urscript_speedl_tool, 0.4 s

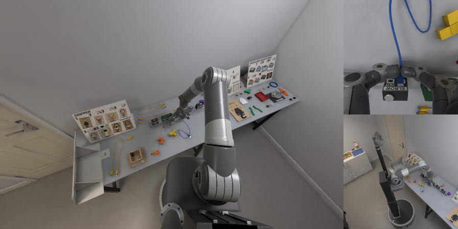R 100 960 600, 1 100 0, -93 0 -36, 0, tips 0 -14 157, 30 125 157, 0 9 159, -30 123 158. Base. Camera 1044, 0 83 56, 100 0 0

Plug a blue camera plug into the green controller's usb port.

speedl(in_tool([0.006, 0.212, 0.041, -0.03, 0.14, -0.08]), a=5)
rq_move(255)
set_thumb([0.000, 0.000, 0.000])
set_index([0.000, 0.000, 0.000])
set_middle([0.000, 0.000, 0.000])
set_ring([0.000, 0.000, 0.000])
set_base([0.000, 0.000, 0.000])
